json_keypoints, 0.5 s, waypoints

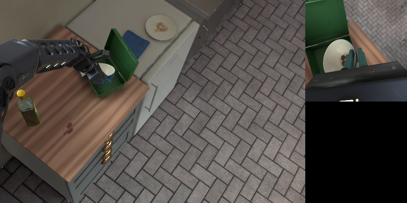R 910 57 131, 36 -43 -83, -48 -84 23, 13. Camera 363 -348 1326, 43 15 -89, 58 -80 14
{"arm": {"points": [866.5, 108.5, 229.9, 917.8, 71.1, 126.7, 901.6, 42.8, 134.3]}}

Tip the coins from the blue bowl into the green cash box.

{"arm": {"points": [875.4, 112.4, 231.8, 923.8, 70.1, 130.0, 914.2, 53.1, 134.5]}}
